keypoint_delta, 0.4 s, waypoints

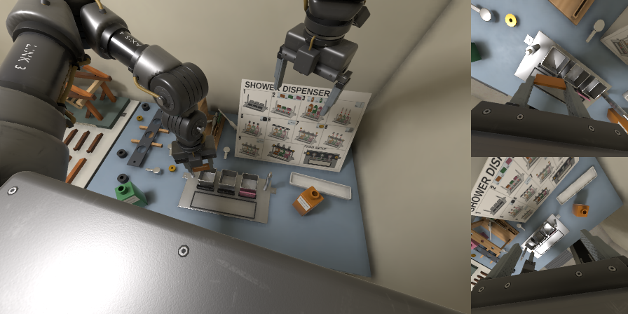R 143 284 334, 0 100 0, 73 0 -68, 110. L -110 525 290, 0 100 1, 98 -1 19, 55. Base. Camera 677, 0 85 53, 100 0 0

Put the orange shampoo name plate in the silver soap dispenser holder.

R500500501 L499577482496500473504500524
